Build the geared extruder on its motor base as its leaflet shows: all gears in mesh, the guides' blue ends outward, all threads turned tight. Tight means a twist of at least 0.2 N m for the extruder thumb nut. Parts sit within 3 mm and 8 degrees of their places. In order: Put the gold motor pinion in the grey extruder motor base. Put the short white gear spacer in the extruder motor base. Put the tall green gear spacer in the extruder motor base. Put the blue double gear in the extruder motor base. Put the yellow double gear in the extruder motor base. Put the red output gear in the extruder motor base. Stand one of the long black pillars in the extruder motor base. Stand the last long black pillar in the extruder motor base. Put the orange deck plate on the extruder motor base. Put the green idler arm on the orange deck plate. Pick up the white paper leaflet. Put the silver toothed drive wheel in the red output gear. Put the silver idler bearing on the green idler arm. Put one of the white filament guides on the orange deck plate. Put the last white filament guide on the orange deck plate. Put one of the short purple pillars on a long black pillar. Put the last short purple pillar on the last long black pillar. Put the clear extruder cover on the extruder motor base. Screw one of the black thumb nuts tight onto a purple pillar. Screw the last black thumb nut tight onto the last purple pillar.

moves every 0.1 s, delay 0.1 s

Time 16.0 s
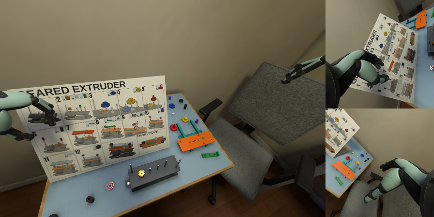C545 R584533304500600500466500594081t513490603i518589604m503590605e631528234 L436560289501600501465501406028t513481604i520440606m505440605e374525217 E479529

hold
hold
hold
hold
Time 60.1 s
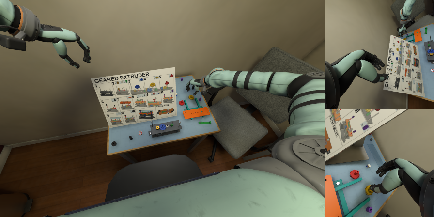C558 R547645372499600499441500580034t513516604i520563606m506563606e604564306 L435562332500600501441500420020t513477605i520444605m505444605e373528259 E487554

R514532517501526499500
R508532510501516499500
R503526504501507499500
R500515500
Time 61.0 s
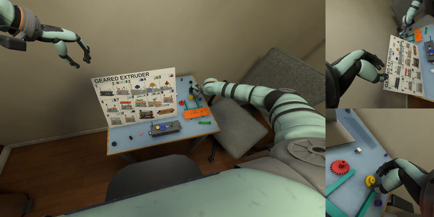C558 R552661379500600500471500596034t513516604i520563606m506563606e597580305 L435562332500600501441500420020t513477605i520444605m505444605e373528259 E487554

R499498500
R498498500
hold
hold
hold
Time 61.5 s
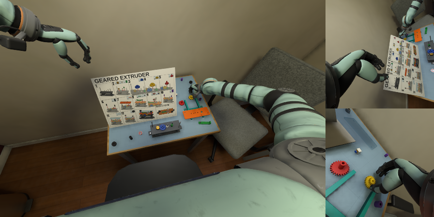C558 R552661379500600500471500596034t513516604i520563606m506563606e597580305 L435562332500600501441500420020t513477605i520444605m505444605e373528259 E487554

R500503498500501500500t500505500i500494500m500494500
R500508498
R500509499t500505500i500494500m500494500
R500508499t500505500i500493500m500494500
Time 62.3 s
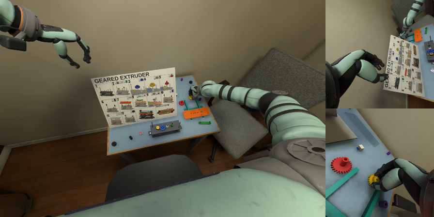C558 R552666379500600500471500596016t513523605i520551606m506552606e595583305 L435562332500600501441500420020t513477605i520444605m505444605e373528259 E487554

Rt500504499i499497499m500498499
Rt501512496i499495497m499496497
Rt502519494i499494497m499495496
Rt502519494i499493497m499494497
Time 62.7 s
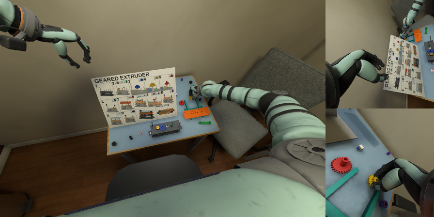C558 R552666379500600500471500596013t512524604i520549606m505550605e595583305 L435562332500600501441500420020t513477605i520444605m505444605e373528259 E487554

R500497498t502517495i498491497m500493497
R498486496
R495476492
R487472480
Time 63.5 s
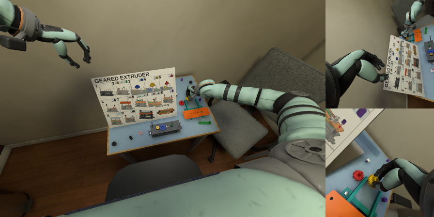C558 R540649363499600500473500596012t513525604i520550606m505550605e603578301 L435562332500600501441500420020t513477605i520444605m505444605e373528259 E487554

R473478462499502500500
R473480462
R472482461499501501500
R471484460499502501500
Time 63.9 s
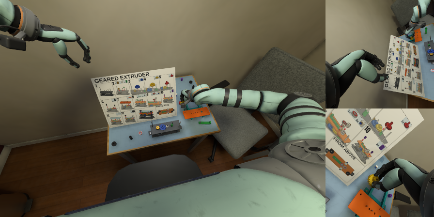C558 R529641349499600500475500597012t513525604i520550606m505550605e604578300 L435562332500600500441500420020t513477605i520444605m505444605e373528259 E487554

R471487460
R470491460499501500500
R470494460499502500500e477522504
R472498461
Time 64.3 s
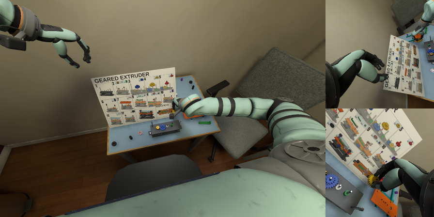C558 R516637331498600499478501598012t513525604i520550606m505550605e598586301 L435562332500600501441500420020t513477605i520444605m505444605e373528259 E487554

R475503464500501500500
R484512477
R493518489
R498512496
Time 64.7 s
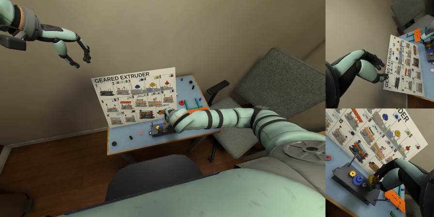C558 R507642319498600499480501598012t513525604i520550606m505550605e588598299 L435562332500600501441501420020t513477605i520444605m505444605e373528259 E487554

hold
hold
R501499499
R501499499500500501500
R501500499
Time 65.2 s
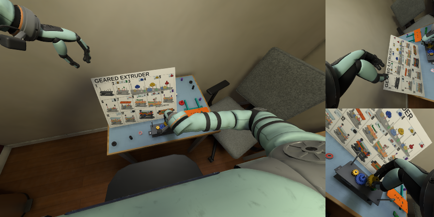C558 R507643319498600499479501598012t513525604i520550606m505550605e588598298 L435562332500600501441500420020t513477605i520444605m505444605e373528259 E487554

R501501500501500501500
R501502500
R501504499
R501505499
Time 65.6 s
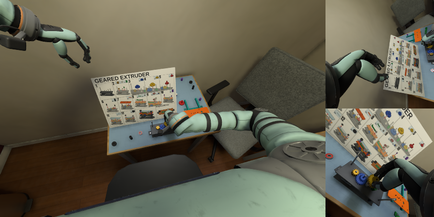C558 R507644319497600500479500598012t513525604i520550606m505550605e588598297 L435562332500600501441500420020t513477605i520444605m505444605e373528259 E487554

R500504499
R500504499e499499502
R501504499
R501504499
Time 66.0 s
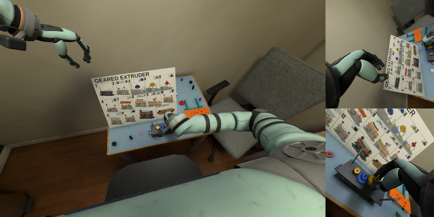C558 R507646319497600500479500598012t513525604i520550606m505550605e588598298 L435562332500600501441500420020t513477605i520444605m505444605e373528259 E487554

R500503499500498500500
R500501499500492500500
R500500499500487500500
R501500499500485500500
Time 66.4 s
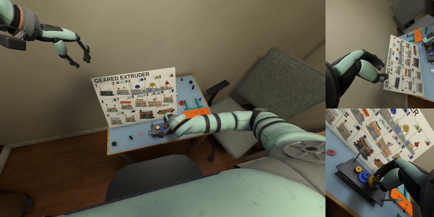C558 R507648319497600499471500596012t513525604i520550606m506550605e590595299 L435562332500600501441500420020t513477605i520444605m505444605e373528259 E487554

R501500499500485501500e508483509
R500500499500485501500
R500500499500488500500
R500502499500494500500
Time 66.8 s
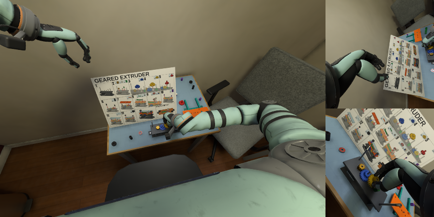C558 R507649319497600499452499588012t512525604i520550606m505550605e593590301 L435562332500600501441500420020t513477605i520444605m505444605e373528259 E487554

R500504499500498500500
R500503499
hold
hold
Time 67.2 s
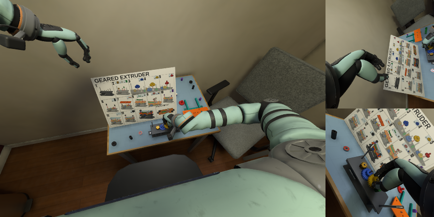C558 R507650319497600499447500585012t512525604i520550606m505550605e593589302 L435562332500600501441500420020t513477605i520444605m505444605e373528259 E487554

R500500499t502514496i499492497m500494498
Rt501506499i499496499m500498499
Rt500499500i500501500m500501500
R500498499t500499500
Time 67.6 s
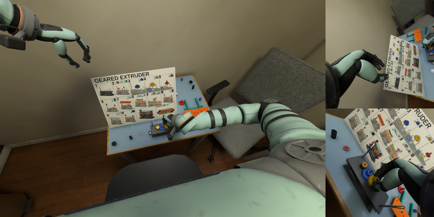C558 R507651319497600499448500585013t512524604i520550606m506550605e593589302 L435562332500600501441500420020t513477605i520444605m505444605e373528259 E487554

Rt500499500i500502500m500502500
R501496499t500498500i500502500m500502500
R501485500t501496500i500505500m500505500
R503474502t501494500i500509500m500508500
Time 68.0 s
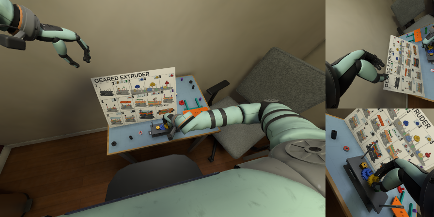C558 R507649319497600499448500585018t512522604i520552606m506553605e593589302 L435562332500600501441500420020t513477605i520444605m505444605e373528259 E487554

R511471509500501500500t501496500i500507500m500506500e510476508
R519473518500502500500t500499500
R527485527500503500500
R533498534500503499500
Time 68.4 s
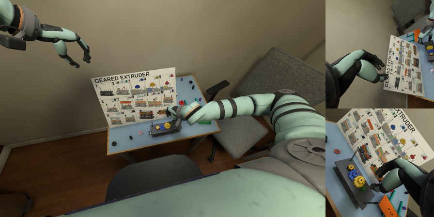C558 R515638327497600499450500587029t513518605i520560606m506559605e601577304 L435562332500600501441501420020t513477605i520444605m505444605e373528259 E487554

R534504537501503499500
R532506538501504499500
R528507539501504499500
R524507542501505499500
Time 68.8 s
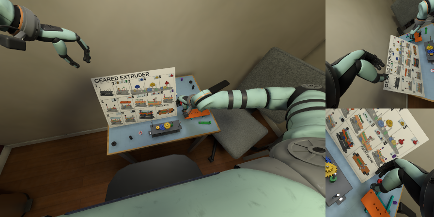C558 R529641344498600500455500589028t513519605i520560606m506559605e606570302 L435562332500600501441500420020t513477605i520444605m505444605e373528259 E487554

R516508543500505499500e491496510
R508512543500505499500e484502514
R503519537501504499500e480512512
R500525527501503500500e480518509
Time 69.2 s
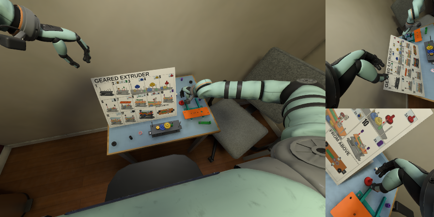C558 R533647361499600499460501592028t513519605i520560606m506559605e602570305 L435562332500600501441500420020t513477605i520444605m505444605e373528259 E487554

R499525515501502500500e483518505
R500522505e488516501
R500513499e493510500
hold
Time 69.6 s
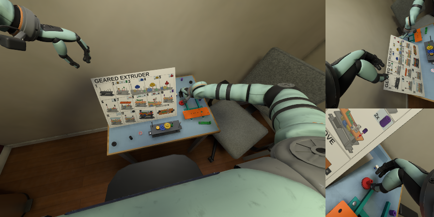C558 R534657367499600499463500593028t513519605i520560606m506559605e596576308 L435562332500600501441500420020t513477605i520444605m505444605e373528259 E487554

hold
hold
R500505500t500504500i500495500m500497500
R500511500t500506500i500493500m500494500
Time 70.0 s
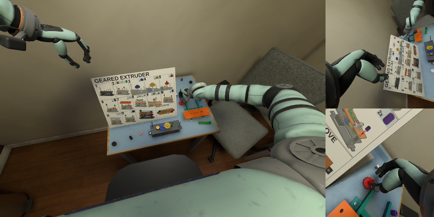C558 R534659367500600500463500593027t513519605i520559606m506559605e595578308 L435562332500600501441500420020t513477605i520444605m505444605e373528259 E487554

R500512499t500506500i500493500
R500510498t500505500i500493500m500494500
R500506498t500504500i500493500m500494500
Rt500504500i500493499m500494500
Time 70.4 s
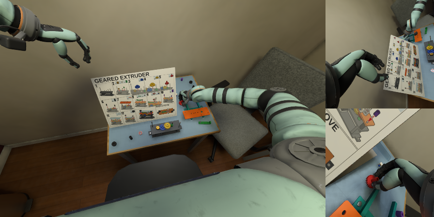C558 R533664367500600500463500593014t513525605i520552606m506553606e593581307 L435562332500600501441500420020t513477605i520444605m505444605e373528259 E487554

Rt500505500i500492499m500494500
Rt500505500i500493500m500494500
Rt500503500m500494500
Rt500504499i499498499m499498499
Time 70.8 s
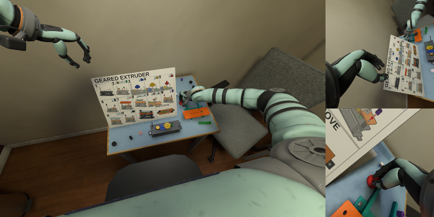C558 R533664367500600500463500593005t513528605i521544606m506547606e593581307 L435562332500600501441500420020t513477605i520444605m505444605e373528259 E487554

Rt501510496i498497498m499496497
Rt501516494i498495497m499494495
hold
Ri498493497m500492496
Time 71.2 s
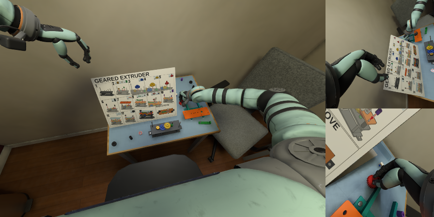C558 R533664367500600500463500593002t513531604i520544605m505546605e593581307 L435562332500600501441500420020t513477605i520444605m505444605e373528259 E487554

R501492498
R501480495
R501473484
R503471469501498500500t501514495i498493497
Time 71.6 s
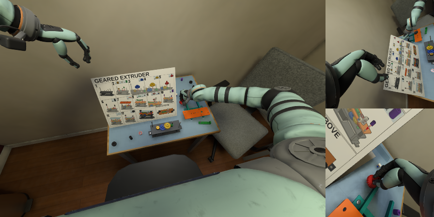C558 R534659365500600500463500593002t513531604i520544605m506547605e595579306 L435562332500600500441500420020t513477605i520444605m505444605e373528259 E487554

R502472460501497500500t501515494i498492497m498491495
R497474457500497501500e520486489
R492476456500497501500
R485477457500497500500
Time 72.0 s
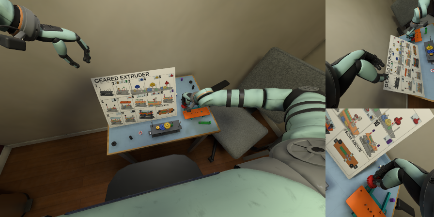C558 R533647348499600502459498591000t513532604i521542605m504547605e605573301 L435562332500600501441500420020t513477605i520444605m505444605e373528259 E487554

R479478459500497500500
R474480461t501512496i498497499m501489495
R471481463499498500500
R470482464499497500500
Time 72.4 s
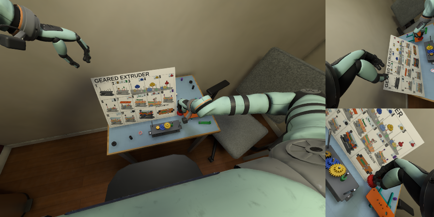C558 R523638331499600502456498590000t513533603i520541604m505547606e607574300 L435562332500600500441500420020t513477605i520444605m505444605e373528259 E487554

R475489470500498501500t500512496m499489495e483514508
R484502480
R492507490
R497504496
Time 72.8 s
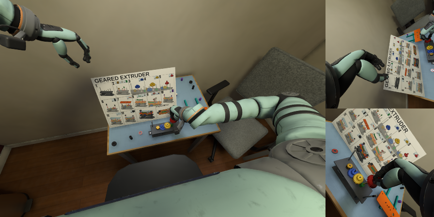C558 R514636320498600502454497589000t513533604i519541604m505548607e600581302 L435562332500600501441500420020t513477605i520444605m505444605e373528259 E487554

hold
R501499499
hold
Rm500488493
hold
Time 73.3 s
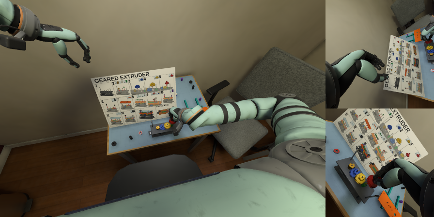C558 R513637320498600502454498589000t513534604i519541604m504548607e599582302 L435562332500600501441500420020t513477605i520444605m505444605e373528259 E487554

R501499499
hold
hold
Rt500510496i499497499
hold
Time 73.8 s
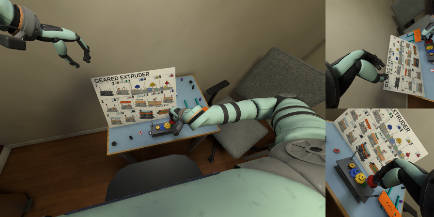C558 R513637319498600502454498589000t513534604i519541604m505548606e599582302 L435562332500600501441500420020t513477605i520444605m505444605e373528259 E487554

hold
R501500499
R501501498
R500503498
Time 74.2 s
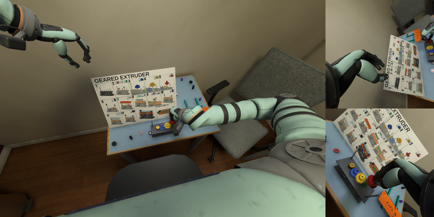C558 R514637319498600502454498589000t512534604i519540604m505548606e600582302 L435562332500600501441500420020t513477605i520444605m505444605e373528259 E487554

R500504499
R501504499
R501504499
R501506499t500511496i500499499m500487493
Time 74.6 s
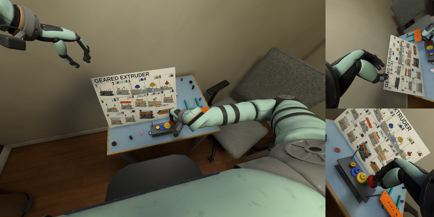C558 R514639319498600502454497589000t512533604i519540604m505548606e600583301 L435562332500600501441501420020t513477605i520444605m505444605e373528259 E487554

R501498499
hold
Ri500501500
hold
